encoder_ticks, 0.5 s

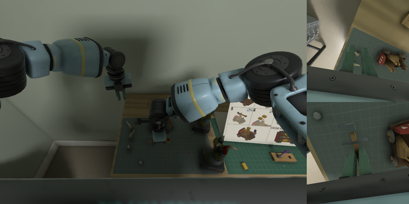R joints 98 8 -125 93 -91 55 -9, 387 -22 65, 0 0 -100, 100 8 0, 7. L joints 105 16 -122 65 111 -68 53, 560 150 174, 0 1 -100, 19 -98 -1, 15. Torso joints 519. Base. Camera 88 -1 643, 68 0 -73, -1 -100 0
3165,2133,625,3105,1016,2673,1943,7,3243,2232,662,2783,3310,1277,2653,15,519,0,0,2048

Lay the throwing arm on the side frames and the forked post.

3200,2161,708,2923,1152,2784,1626,0,3242,2232,662,2782,3310,1277,2653,15,519,0,0,2048
